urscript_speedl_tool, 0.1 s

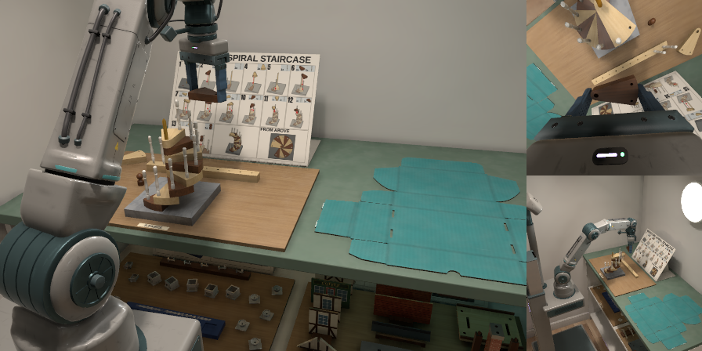R -137 281 1010, 0 100 0, -77 0 64, 81. Camera 511, -1 44 90, 100 3 0

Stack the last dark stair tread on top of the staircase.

speedl(in_tool([0.193, 0.016, -0.113, -0.01, -0.01, 0.56]), a=5)
rq_move(91)
